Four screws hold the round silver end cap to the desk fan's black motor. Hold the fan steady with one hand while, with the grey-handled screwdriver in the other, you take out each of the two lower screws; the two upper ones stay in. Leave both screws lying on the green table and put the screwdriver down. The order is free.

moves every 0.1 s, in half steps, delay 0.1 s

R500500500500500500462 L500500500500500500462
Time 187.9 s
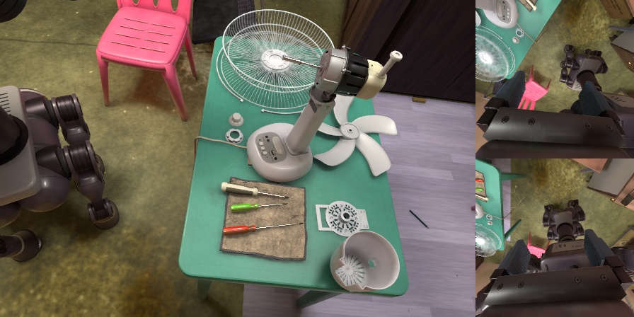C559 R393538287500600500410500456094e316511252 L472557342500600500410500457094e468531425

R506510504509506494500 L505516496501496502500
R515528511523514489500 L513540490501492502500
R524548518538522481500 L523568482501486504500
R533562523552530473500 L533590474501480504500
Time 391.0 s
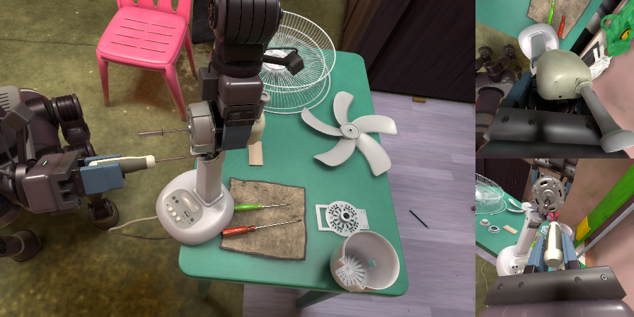C559 R470606304597503525520429433025e341598272 L508601322496597476525478406074e488531413

R507490502378494469500
R508490503380496468500
R507490506380496470500
R506490504378496469500
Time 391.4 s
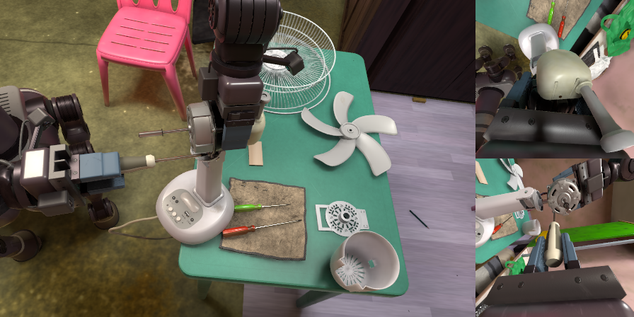C559 R470605304597503525501401511025e342593269 L508601322496597476525478406074e488531413

R505490502378494469500e529416482
R505492502380494468500
R506494504380496468500
R505494507380496468500e543404506
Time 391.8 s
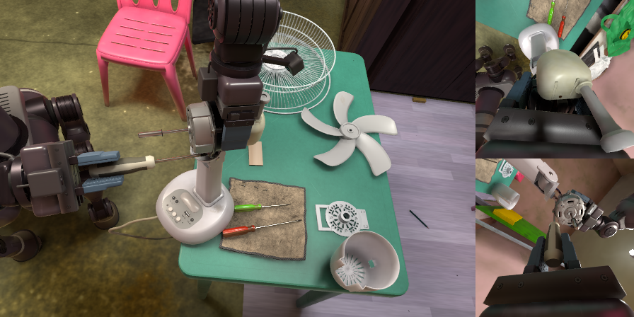C559 R470604305596504526481445581025e347577265 L508601322496597476525478406074e488531413

R506496509380496468500e547406516 L488496496
R506496509378496469500e546414525
R506498510380496470500e545428532
R507498508395496473500e542438535
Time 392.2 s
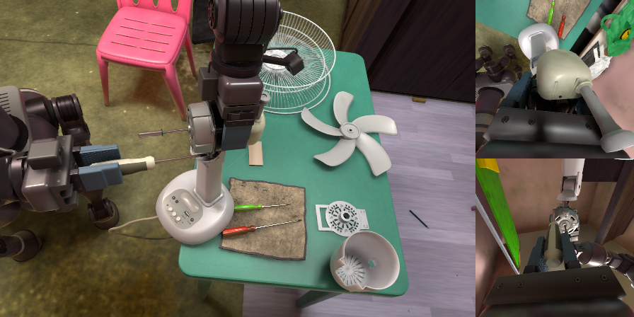C559 R470604306597505525475530592025e355558267 L508601322496597476525478406074e488531413

R506500509413496476500e535454534
R499500503447496485500 L490496496498502505500
R490498497485498495500 L494496496
R491496493542500509500
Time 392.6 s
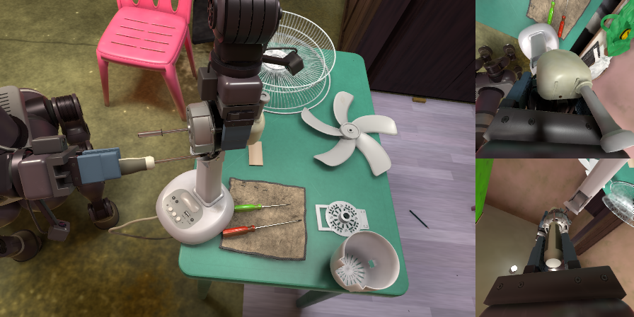C559 R469604307597505525480574565025e360548272 L508601322496597476525478406074e488531413

R496496489588504521500
R500498489610504527500e461564468 L495496498500500504500
R500498489614504528500e462568474
R499498492614504528500e462574481
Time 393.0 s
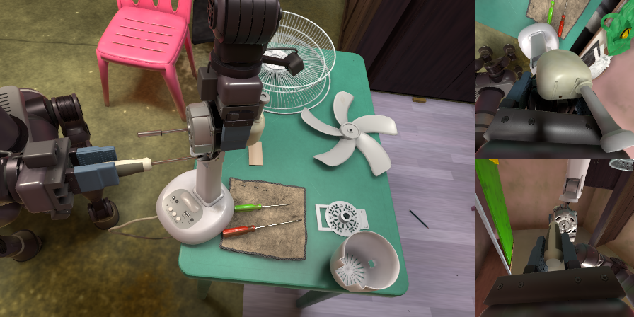C559 R469604305597504525474520595025e355556267 L508601322496597476524478406074e488531413

R499500492615506530500
R499500496617506529500
R499502498616506527500e467594504
R499504498614504528500
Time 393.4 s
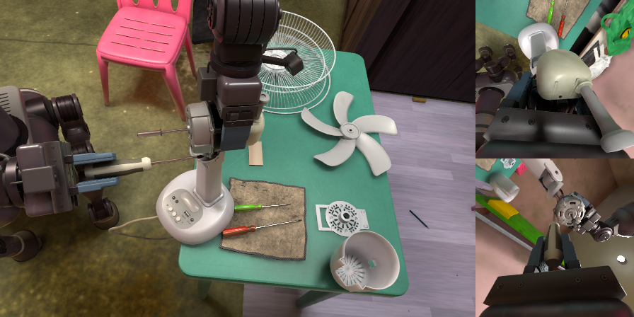C559 R469604304597504525483438577025e347573264 L508601322496597476524478406074e488531413

R500504500614504528500
R500506500614506528500
R500506500614506528500
R500508500614504528500
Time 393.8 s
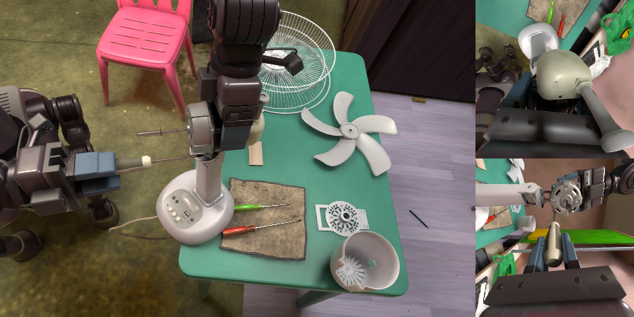C559 R469605303597504525502400506025e342590267 L508601322496597476524478406074e488531413

R499508503614504528500
R498506505614506528500
R498504505612506528500
R498504505612504528500
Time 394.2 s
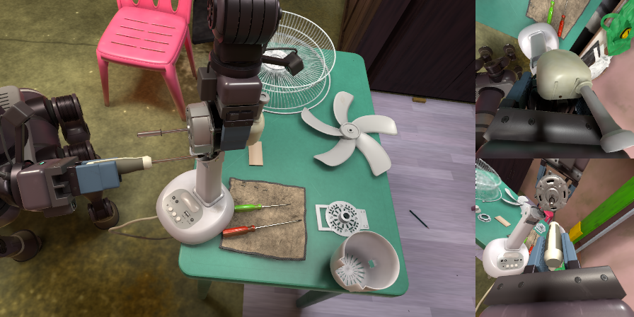C559 R469606304597503525520431431025e340597271 L508601322496597476524478406074e488531413

R498502505614504528500
R496500506614506528500
R497498508614506528500
R498498505614504528500
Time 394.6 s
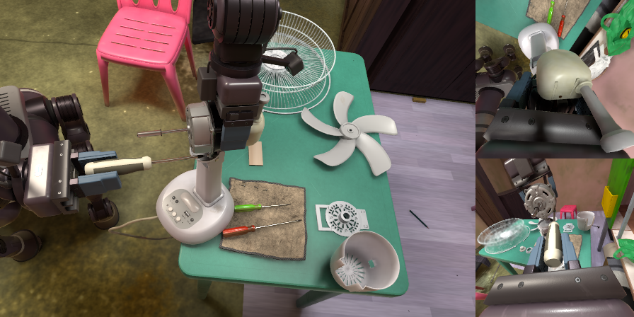C559 R468607305597504524524508403025e340601273 L508601322496597476524478406074e488531413

R498496505609504525500
R498496505584502521500
R499496503555502513500e501500502
R500498500526502505500
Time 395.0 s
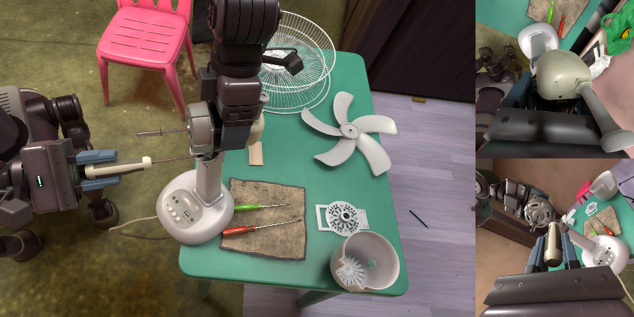C559 R468606306597504525515571431025e339604274 L508601322496597476524478406074e488531413

hold
R498500501500500500500
hold
R499498498500500500500
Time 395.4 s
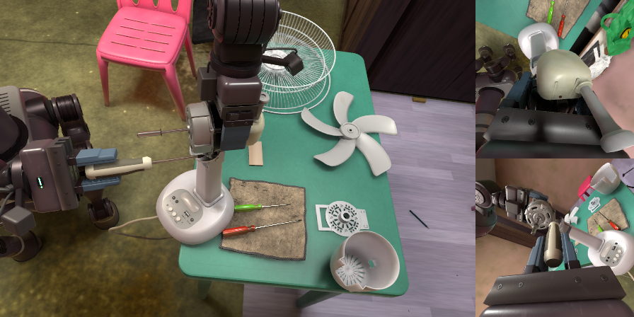C559 R468606306597504524513576436025e339604275 L508601322496597476524478406074e488531413

R503500501
R507500502
R509498505 L493496498498500507500
R509496505497500499500 L490496497498502507500
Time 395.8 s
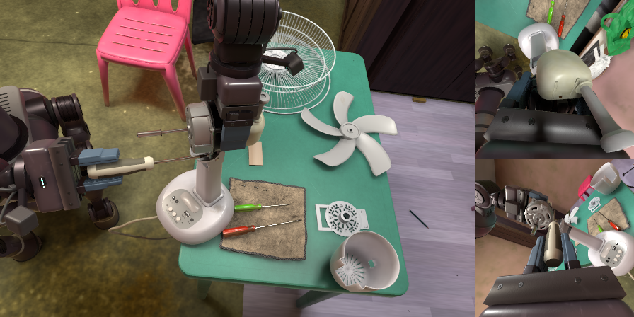C559 R469606306597504524513576437025e340603275 L508601322496597476524478406074e488531413

R508498503479500495500
R507498502456498487500 L488496496
R507500502430496481500
R509500501409496476500
